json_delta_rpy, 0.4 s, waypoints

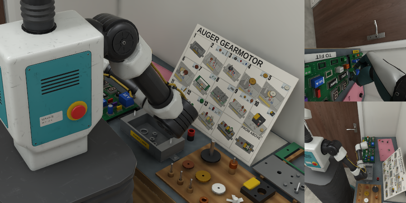R 422 -345 92, 38 -38 -84, 71 70 0, 4, tips 16 33 124, 16 60 125, 6 44 70, -10 40 62, -22 40 56. Base. Camera -879 342 1039, 66 -48 -58, -56 -83 6

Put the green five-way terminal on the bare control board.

{"arm": {"position": {"x": -2.2, "y": 1.6, "z": 3.7}, "rotation": {"roll": 0.0, "pitch": 0.0, "yaw": 3.5}, "grip": 0.01, "thumb": {"thumb_x": -0.3, "thumb_y": 1.9, "thumb_z": -0.3}, "index": {"index_x": 0.3, "index_y": -2.2, "index_z": -0.6}, "middle": {"middle_x": -0.1, "middle_y": -0.3, "middle_z": 0.5}, "ring": {"ring_x": 0.0, "ring_y": -0.1, "ring_z": -0.1}, "little": {"little_x": 0.3, "little_y": -0.5, "little_z": 0.4}}, "base": {"forward": 0.3, "left": 0.3, "turn_left": 0.0}}
